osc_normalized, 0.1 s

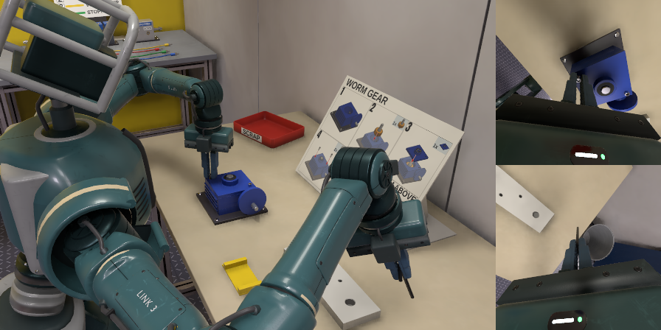R 453 -388 184, 44 0 -90, 74 -57 36, 4. L 346 199 81, -1 1 -100, 78 -62 -1, 8. Base. Camera 29 -831 666, 33 82 -47, 92 -38 -2

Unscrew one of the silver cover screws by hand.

[0.000, 0.000, 0.000, 0.000, 0.000, 0.000, 0.99, 0.000, 0.000, 0.004, 0.007, -0.002, 0.332, 1.00, 0.000, 0.000, 0.000]
